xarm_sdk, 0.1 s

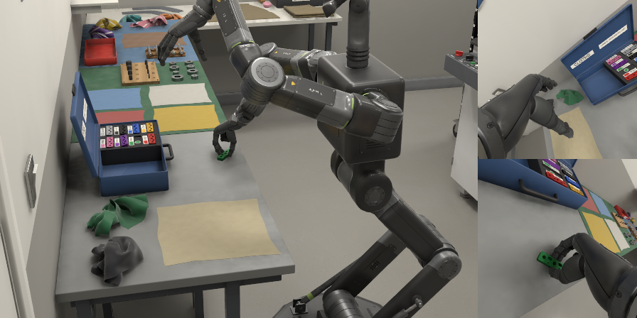R 344 -312 865, 0 0 -100, 76 -65 0, 19, tips 15 28 125, 24 62 126, 6 63 125, -10 40 66, -21 39 60. L 499 -74 1282, 0 0 -100, -100 0 0, 96, tips 15 12 123, 21 -106 124, 4 -106 125, -13 -107 122, -28 -104 102. Base. Camera 680 1652 1808, -17 -88 -44, -98 20 -1
right.set_servo_cartesian([344.2, -312.0, 865.1, -179.9, 0.1, 49.3])
right.set_gripper_position(171)
right.move_thumb(14.8, 28.1, 124.8)
right.move_index(23.8, 62.4, 125.6)
right.move_middle(6.5, 62.5, 125.1)
right.move_ring(-9.9, 40.2, 65.7)
right.move_little(-21.3, 39.3, 59.6)
left.set_servo_cartesian([499.0, -74.1, 1281.9, -180.0, 0.1, -89.9])
left.set_gripper_position(850)
left.move_thumb(15.1, 12.0, 123.1)
left.move_index(21.1, -105.7, 124.2)
left.move_middle(4.0, -106.2, 125.3)
left.move_ring(-12.5, -106.9, 121.5)
left.move_little(-28.1, -104.4, 102.2)
base.move(0.0, 0.0, 0.0)

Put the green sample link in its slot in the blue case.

right.set_servo_cartesian([344.4, -312.1, 864.1, -180.0, 0.2, 49.3])
right.set_gripper_position(20)
right.move_thumb(16.8, 48.8, 118.7)
right.move_index(22.7, 55.8, 123.1)
right.move_middle(5.5, 53.2, 122.1)
right.move_ring(-9.9, 40.2, 63.3)
right.move_little(-21.3, 39.3, 57.6)
left.set_servo_cartesian([498.9, -73.9, 1282.0, -180.0, 0.1, -89.9])
base.move(0.1, -0.1, 0.0)
